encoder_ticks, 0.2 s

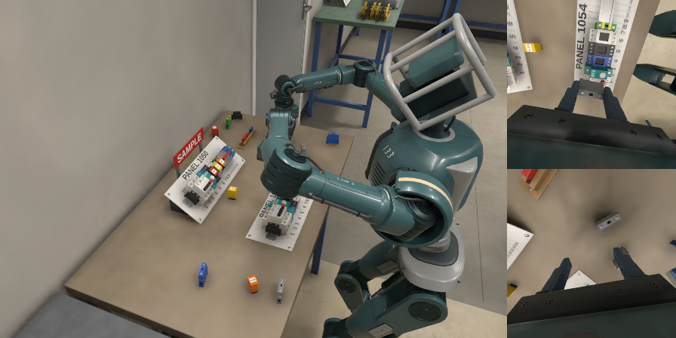R joints 97 50 -98 91 -85 88 -109, 504 -275 93, 0 0 -100, -51 -86 0, 78. L joints 118 25 -108 104 -67 80 -23, 413 69 160, -1 1 -100, -99 10 1, 43. Torso joints 395. Base. Camera 137 962 915, 29 -74 -61, -93 -37 1
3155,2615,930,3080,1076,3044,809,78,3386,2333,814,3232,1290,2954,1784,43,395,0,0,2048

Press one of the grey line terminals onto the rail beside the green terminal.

3143,2625,934,2990,1066,3051,572,78,3369,2217,835,3180,1296,2933,1877,32,395,0,0,2048
